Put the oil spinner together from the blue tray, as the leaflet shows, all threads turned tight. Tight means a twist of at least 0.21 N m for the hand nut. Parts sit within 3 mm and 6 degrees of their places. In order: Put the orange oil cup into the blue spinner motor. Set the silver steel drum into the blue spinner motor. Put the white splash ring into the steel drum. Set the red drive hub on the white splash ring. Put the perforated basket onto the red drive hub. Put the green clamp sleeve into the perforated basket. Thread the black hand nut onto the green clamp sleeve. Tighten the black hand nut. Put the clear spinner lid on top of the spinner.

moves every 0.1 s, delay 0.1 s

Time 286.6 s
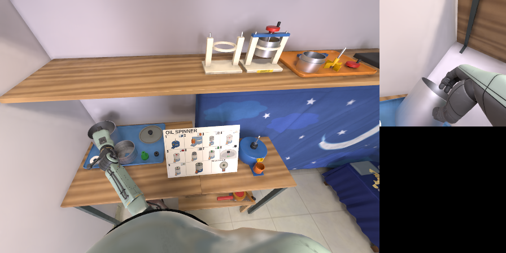C547 R367672388464571561464429561051t520521649i531590650m508591650r486549579e462658275 E470547

R500512500t500501500i500499500m500499500r500499500
R500506500t500502500i500499500
Rt500507499i500496500m500496500r500500498
Rt500501500i500501500m500500501r500500501
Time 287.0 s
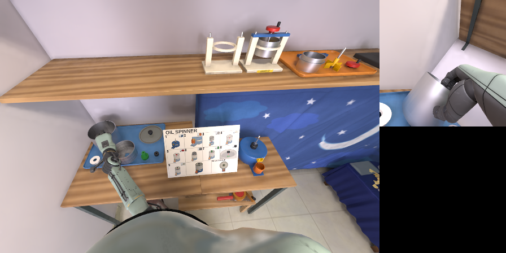C547 R367679388464571561464429561045t520524649i531588650m508589650r486548579e462658275 E470547

Rt500499500i500501500m500501500r500500501
Rt500499500i500499500m500499500
Rt500504500i500496500m500495500
R501501500t500504500i500496500
Rt500504500i500496500m500495500
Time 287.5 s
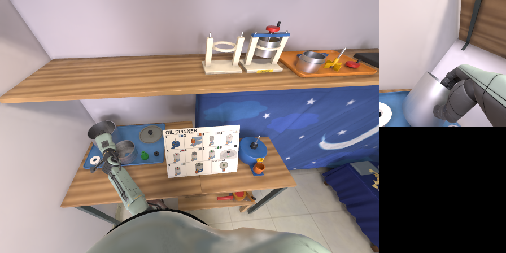C547 R367679388464571561464429561040t520526648i531585650m508586650r486548580e462658275 E470547

Rt500503500i500496500m500495500
Rt500503500i500496500m500495500
Rt500503500i500496500m500495500
Rt500503500i500496500m500495500
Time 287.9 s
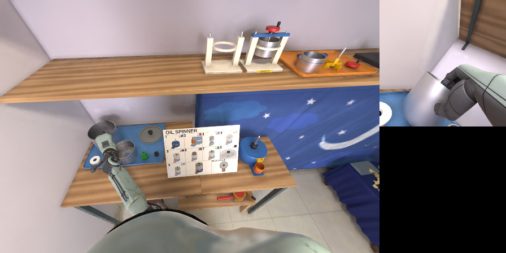C547 R367680388464571561464429561030t520531648i531581650m508579650r486548580e462658275 E470547

Rt500503500i500496500m500495500
Rt500503500i500496500m500495500
Rt500504500i500501500m500495500
Rm500495500
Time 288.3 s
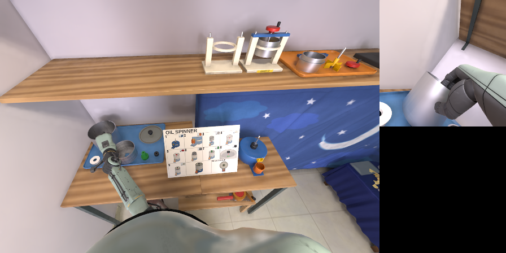C547 R367680388464571561464429561022t520534648i531577650m508574650r486548580e462658275 E470547

Rt499504500m500495500
Rt499504500m500494500
Rt500504500m500497499
Rt500504500m500500499
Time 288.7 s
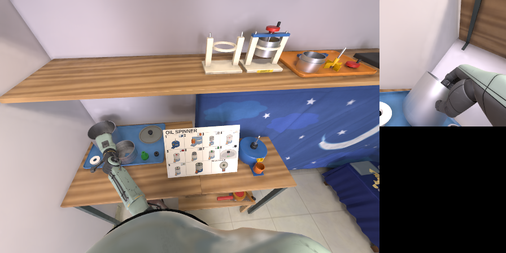C547 R367680388464571561464429561016t520538648i531578650m508568650r486548580e462658275 E470547

Rt500504500
Rt500499500m500499500
Rt501505498i500496499m500495498r500500499
Rt501512496i499493498m499491496r500500496
Rt502518494i499491498m499490496
R500498500t502516495m499491496r500500496
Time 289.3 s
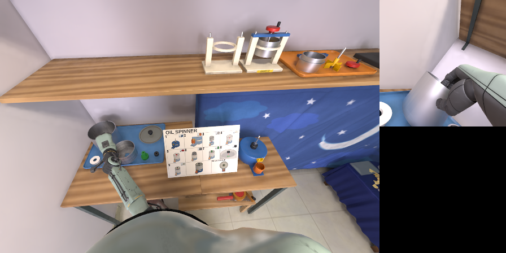C547 R367680388464571561464430561008t520543648i531575649m508566650r486548578e462658275 E470547

R500491500m499490496r500500497
R501482500m499490495r500500497
R504469501501501501500r500501497
R509458501502503501500r500501497
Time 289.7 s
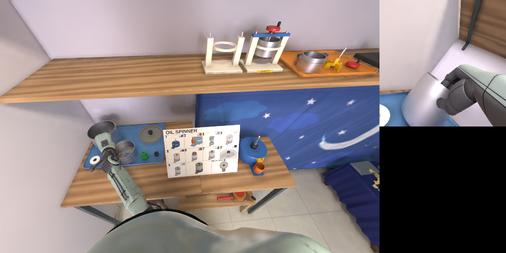C547 R368677388465572560463430562006t520545648i530574649m508565650r486548574e463658275 E470547

R517454500502505501500
R524454499501506501500r500501497
R532457497501508501500
R538461495501510500500
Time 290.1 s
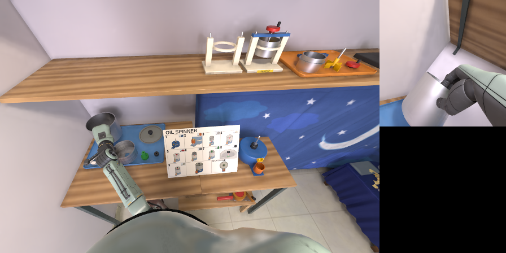C547 R374658388468571562468430564005t520544648i530573649m508565650r486549570e464659274 E470547

R541465493501510500500t501515494r500501498
R542467492502510500500
R544468492502511500500
R545469493501511500500
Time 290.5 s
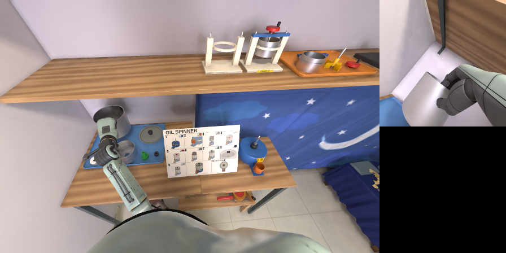C547 R392643385477571566477430567005t519544647i530573649m508565650r486551568e468661271 E470547

R545470493501511500500
R545471493501511500500
R545471493501512500500
R545471493502513500500
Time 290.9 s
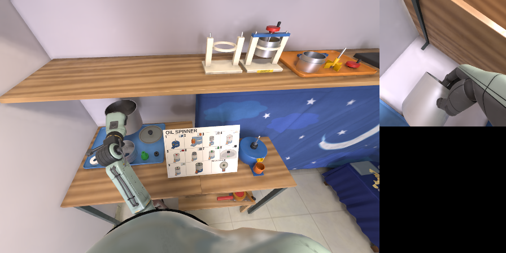C547 R412630382487572569488430571005t519544647i530573649m508565650r486551567e471662269 E470547

R545472491502513500500
R545472489502514500500
R544473487502516500500
R542476484503517499500
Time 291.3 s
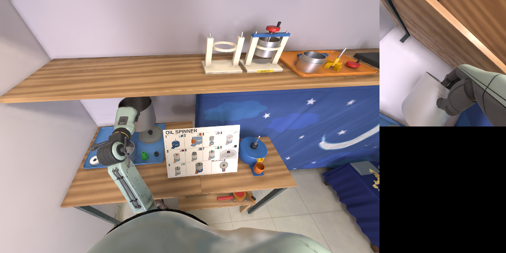C547 R430620379498571570500430571005t519544647i530573649m508565650r486551567e472662270 E470547

R539479483503519498500
R537483483502520498500
R537488486501520499500
R539491489500520499500
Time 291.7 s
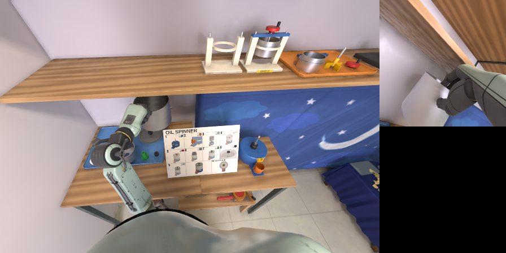C547 R448610372517570570517428568005t519544647i530573649m508565650r486551567e470661271 E470547

R542494492500520499500
R546496495500519500500
R550497498500519500500
R552497500501518499500
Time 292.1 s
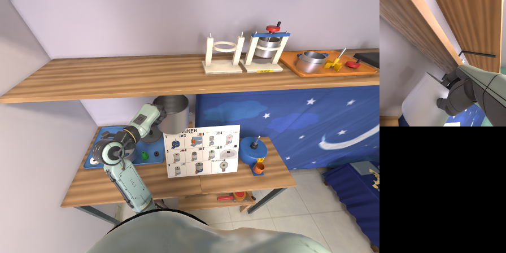C547 R470608366537571560538430560005t519544647i530573649m508565650r486551567e469660274 E470547

R553498502501516498500
R554498502501515498500
R554498503501513499500
R553498503501511499500
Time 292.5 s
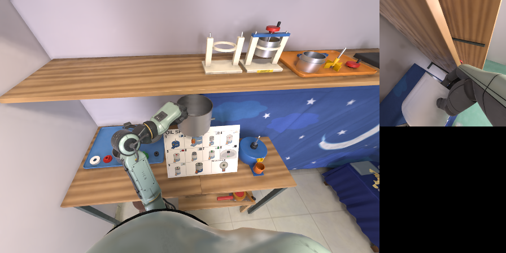C547 R490608366549572550550430551005t519544647i530573649m508565650r486551567e474660278 E470547

R553497503501510498500
R554497503501509498500
R555497502501508498500
R555497502501507498500
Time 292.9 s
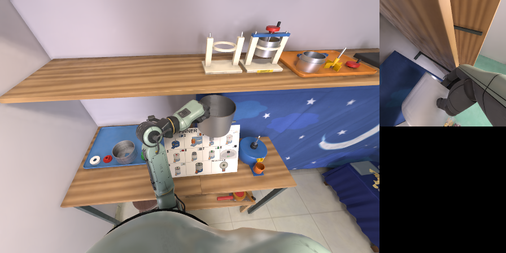C547 R517607367556572540558431542005t519544647i530573649m508565650r486551567e482659283 E470547

R554497503502506498500
R554497503502505498500
R554497502501505498500
R554498502501505498500
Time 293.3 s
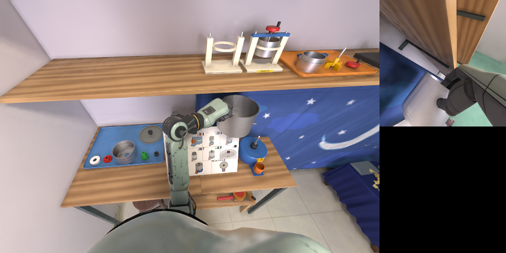C547 R541607368560572536562431537005t519544647i530573649m508565650r486551567e492659286 E470547

R554502503501504498500
R554506502502504498500
R551514502t502515495r500501500
R546522501501501497500
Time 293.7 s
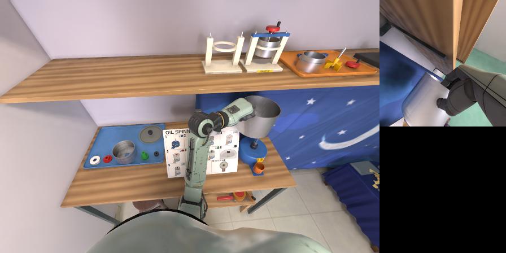C547 R562608368561572532564431534005t519544647i530573649m508565650r486551567e502658287 E470547

R533530499501498498500
R520532498501496499500
R510526498501496499500
R504516499501497499500
